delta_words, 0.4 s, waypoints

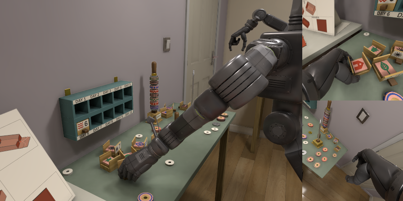R 532 94 1409, 0 100 0, -94 0 34, 35, tips 15 13 124, 15 81 126, 6 43 74, -10 40 66, -22 39 59. L -80 483 689, -25 88 40, 84 0 54, 34, tips 15 -11 124, 15 -78 125, 6 -43 71, -10 -40 62, -21 -39 56. Base. Camera 499, 0 29 96, 100 1 0

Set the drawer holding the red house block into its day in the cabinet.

R right 0 open 1t499500500i500500500m500501499r500500500l500500500 L left 12 up 68 away 4 tipaway 1 ccw 3 close 15t501476496i502523495m500500495r500500496l500500497 B500500500
